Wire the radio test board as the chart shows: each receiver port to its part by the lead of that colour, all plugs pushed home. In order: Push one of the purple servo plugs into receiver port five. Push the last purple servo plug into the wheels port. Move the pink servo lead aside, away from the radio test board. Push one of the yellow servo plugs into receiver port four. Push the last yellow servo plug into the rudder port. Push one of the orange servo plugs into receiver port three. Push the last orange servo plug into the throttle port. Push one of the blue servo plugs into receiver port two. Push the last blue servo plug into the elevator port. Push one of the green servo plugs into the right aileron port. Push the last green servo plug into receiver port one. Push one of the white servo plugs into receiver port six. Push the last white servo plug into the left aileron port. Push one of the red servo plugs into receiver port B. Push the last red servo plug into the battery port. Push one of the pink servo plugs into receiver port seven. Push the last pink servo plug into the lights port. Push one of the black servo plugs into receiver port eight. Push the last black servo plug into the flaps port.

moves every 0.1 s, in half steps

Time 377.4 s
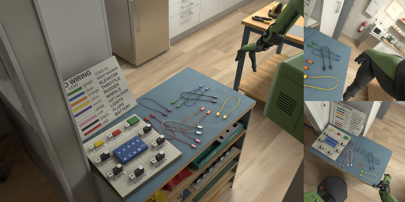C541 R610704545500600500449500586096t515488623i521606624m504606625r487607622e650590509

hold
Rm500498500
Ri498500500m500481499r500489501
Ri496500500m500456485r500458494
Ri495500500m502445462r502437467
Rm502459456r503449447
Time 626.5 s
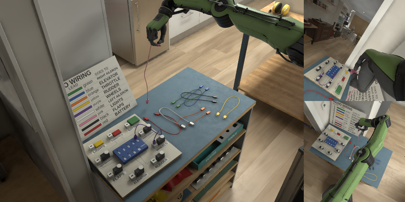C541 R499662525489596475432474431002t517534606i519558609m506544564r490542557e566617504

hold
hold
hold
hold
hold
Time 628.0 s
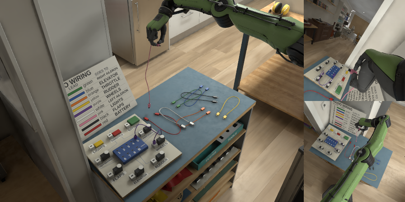C541 R499662525489596475432474431002t517534606i519558609m506544564r490542557e566617504

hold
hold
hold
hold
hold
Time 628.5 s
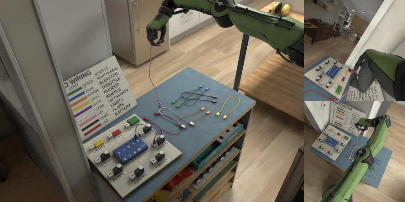C541 R499662525489596475432474431002t517534606i519558609m506544564r490542557e566617504

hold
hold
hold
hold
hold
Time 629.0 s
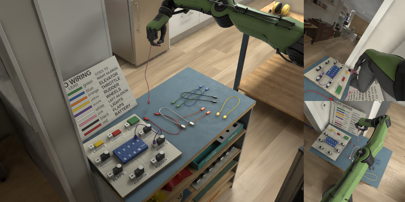C541 R499662525489596475432474431002t517534606i519558609m506544564r490542557e566617504

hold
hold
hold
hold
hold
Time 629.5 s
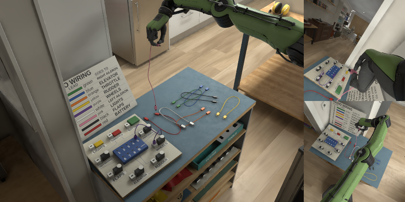C541 R499662525489596475432474431002t517534606i519558609m506544564r490542557e566617504

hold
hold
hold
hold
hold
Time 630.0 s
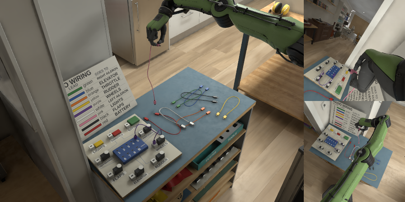C541 R499662525489596475432474431002t517534606i519558609m506544564r490542557e566617504

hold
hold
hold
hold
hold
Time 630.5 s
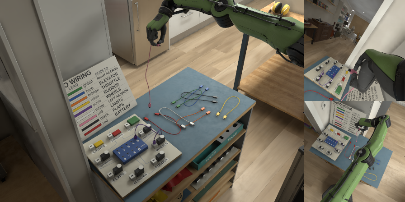C541 R499662525489596475432474431002t517534606i519558609m506544564r490542557e566617504

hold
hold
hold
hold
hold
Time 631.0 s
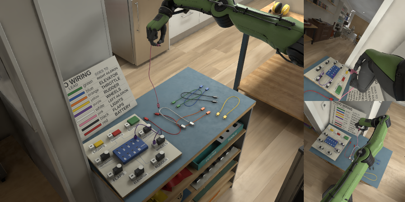C541 R499662525489596475432474431002t517534606i519558609m506544564r490542557e566617504

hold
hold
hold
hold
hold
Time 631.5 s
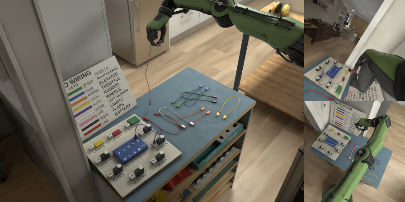C541 R499662525489596475432474431002t517534606i519557609m506544564r490542557e566617504

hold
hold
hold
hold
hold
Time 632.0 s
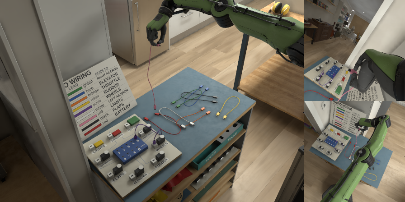C541 R499662525489596475432474431002t517534606i519558609m506544564r490542557e566617504

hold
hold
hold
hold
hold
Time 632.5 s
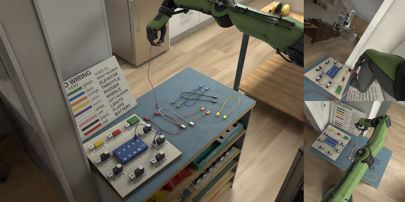C541 R499662525489596475432474431002t517534606i519558609m506544564r490542557e566617504

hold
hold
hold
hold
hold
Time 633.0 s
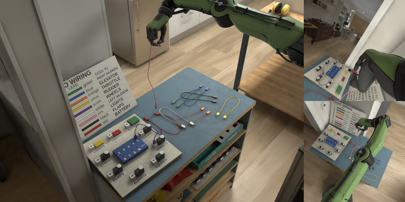C541 R499662525489596475432474431002t517534606i519558609m506544564r490542557e566617504

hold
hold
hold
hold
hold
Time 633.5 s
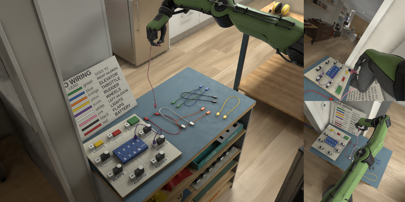C541 R499662525489596475432474431002t517534606i519558609m506544564r490542557e566617504

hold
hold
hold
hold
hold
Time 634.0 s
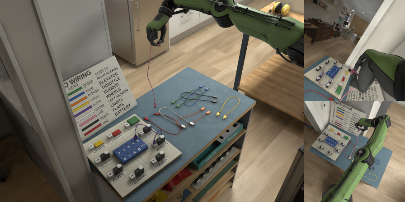C541 R499662525489596475432474431002t517534606i519558609m506544564r490542557e566617504

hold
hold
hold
R502518510506506497500
R502540522511514492500
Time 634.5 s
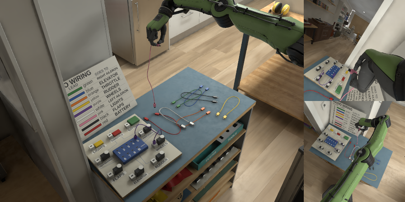C541 R499662525489596475432474431002t517534606i519558609m506544564r490542557e566617504

R505558534515520485500
R504564540519524484500
R505568546523524483500
R507568547526526485500
R508564551526526487500
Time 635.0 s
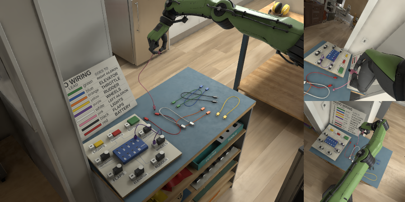C541 R501680537500600494417497445002t517534606i519557609m506544564r490542557e567619505

R508560553526528489500
R511558555525528491500
R511556557524528495500
R513552557521530502500
R517548556516534507500
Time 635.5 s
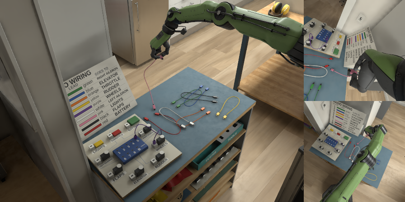C541 R504695552507599513406511469002t517534606i519557609m506544564r490542557e569622506

R521544557512536510500
R525544556512536512500
R529544555512534512500
R533542555512534510500
R537538552514536509500
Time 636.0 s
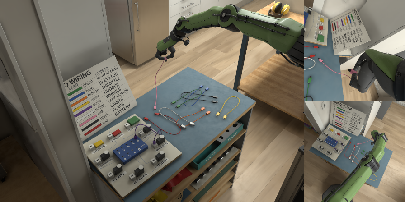C541 R511706566504598521400504500002t517534606i519558609m506544564r490542557e576626510

R539538552514536509500
R542534551514534511500
R544530550514532511500
R544522548514532511500
R546520548516534511500
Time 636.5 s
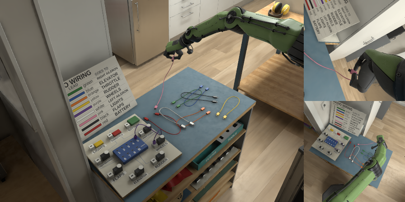C541 R520714579503595531404494527002t517534606i519558609m506544564r490542557e583630513

R544514547516532511500
R541508545518530511500
R528502527512520508500
R510500510
hold
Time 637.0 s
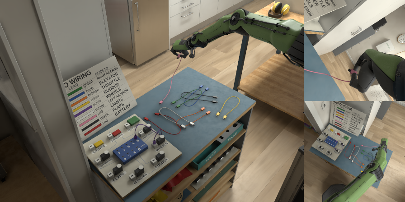C541 R530716589503591542414481547002t517534606i519558609m506544564r490542557e588633514

hold
hold
hold
hold
R500502500e498502500
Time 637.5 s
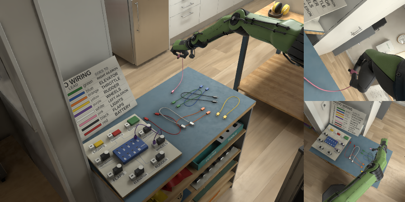C541 R530716589503591542414481547002t517534606i519558609m506544564r490542557e588633514

R500512500e498512500
R500526500e498526500
R500540500e500540500
R500552500e504552499
R500560500e510564500
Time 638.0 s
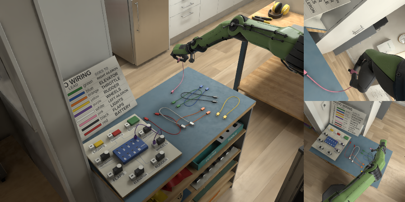C541 R530723589503591542414481547002t517534606i519558609m506544564r490542557e588641514

R500556500e508562498
R500548500e502550500
R498546500e500548500
R498548500e502550500
R498550500e502550500
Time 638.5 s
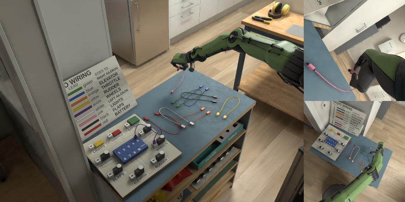C541 R530738589503591542414481547002t517534606i519558609m506544564r490542557e588655514

R500548500e500548500
R500548500e500548500
R498546500e500546500
R498544500500500498500e498544500
R498536500e492532500
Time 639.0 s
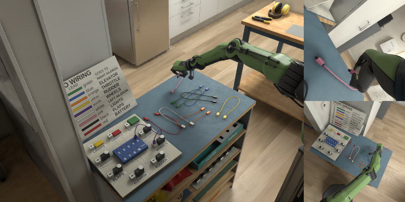C541 R530750589503591542414481547002t517534606i519558609m506544564r490542557e588667514

R500524500e492520500
R500508500
hold
hold
Rt499501499i501495496
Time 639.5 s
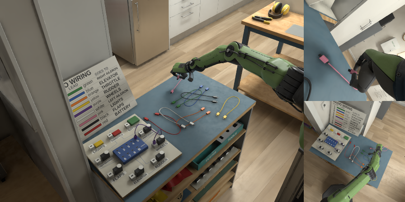C541 R530753589503591542414482547002t517534606i519558609m506544564r490542557e587669514

hold
hold
hold
hold
hold
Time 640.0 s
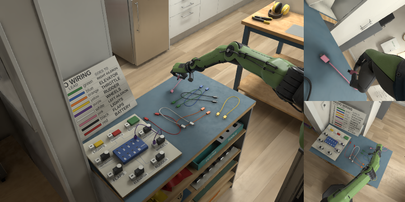C541 R530753589503591542414482547003t516533607i519557607m506544564r490542557e587669514

hold
R485506487490502510500
R468512474479504518500
R461514467474506523500
R463514466474508525500
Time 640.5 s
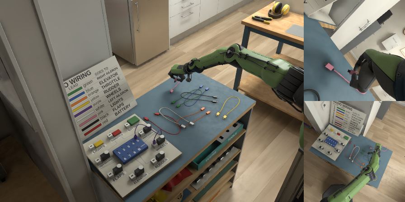C541 R524755584495595531417478551003t516533607i519557607m506544564r490542557e588673513

R466514470474510525500
R466514470474510525500
R468514474476510525500t500503498i500496499
R471516475477512527500
R473518477477514527500
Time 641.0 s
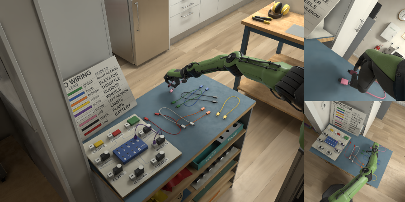C541 R515759576475596512428473564002t516533607i519557608m506544564r490542557e588681510

R473518479476514525500
R478520480478514525500
R480520481478516525500
R480516479480516522500
R482512481483512518500
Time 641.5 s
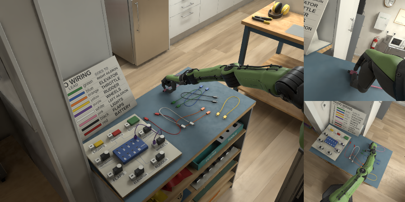C541 R509763571456590499442473577002t516534607i518557608m506544564r490542557e584692504

R485504485488504512500
R488498488493500507500
hold
R499498496
hold
